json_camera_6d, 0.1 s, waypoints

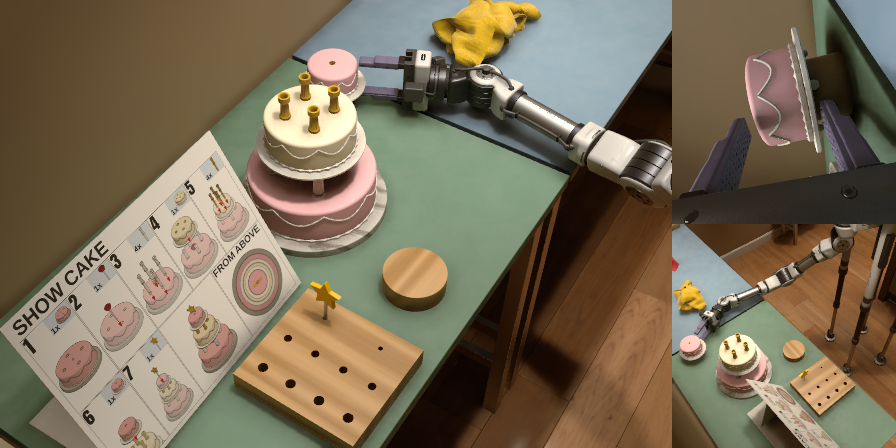R 56 -279 1773, -99 -10 11, 2 67 74, 59. Base. Camera 1199, -1 -67 -75
{"arm": {"position": [0.056, -0.279, 1.773], "rotation": [0.144, -0.737, 0.660, 0.016, 0.669, 0.743], "gripper": 0.059}, "base": [0.000, 0.000, 0.000]}

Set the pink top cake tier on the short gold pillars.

{"arm": {"position": [0.055, -0.280, 1.773], "rotation": [0.140, -0.736, 0.662, 0.013, 0.670, 0.742], "gripper": 0.019}, "base": [0.000, 0.000, 0.000]}
